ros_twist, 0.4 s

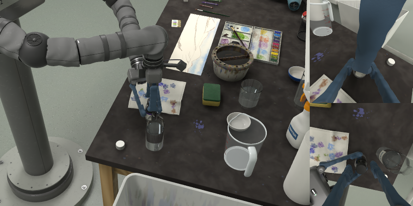R 622 69 121, 0 0 -100, 63 -77 0, 52. L 619 73 65, 64 -56 -52, -66 -75 0, 40. Camera 1116 -759 1042, -36 62 -70, 85 53 3

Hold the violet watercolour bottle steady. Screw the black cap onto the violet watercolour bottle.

right_twist: {linear: {x: -0.022, y: -0.026, z: 0.097}, angular: {x: -0.02, y: -0.01, z: 0.39}}
right_gripper: {position: 0.052}
left_twist: {linear: {x: 0.051, y: 0.020, z: -0.001}, angular: {x: -0.01, y: 0.00, z: 0.02}}
left_gripper: {position: 0.031}
